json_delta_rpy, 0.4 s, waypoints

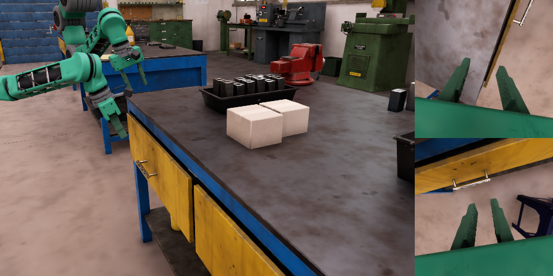R 437 59 227, 16 31 -94, 90 -43 1, 26. L 301 249 338, 12 27 -95, -40 -87 -30, 50. Base. Camera 1286 -553 603, -59 72 -36, 78 63 -1

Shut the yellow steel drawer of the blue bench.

{"right": {"position": {"x": -11.7, "y": -25.0, "z": 70.7}, "rotation": {"roll": -0.3, "pitch": 0.5, "yaw": 0.1}, "grip": 0.58}, "left": {"position": {"x": 0.1, "y": 0.0, "z": 0.1}, "rotation": {"roll": 0.1, "pitch": -0.1, "yaw": 0.0}}, "base": {"forward": 0.0, "left": 0.1, "turn_left": 0.0}}
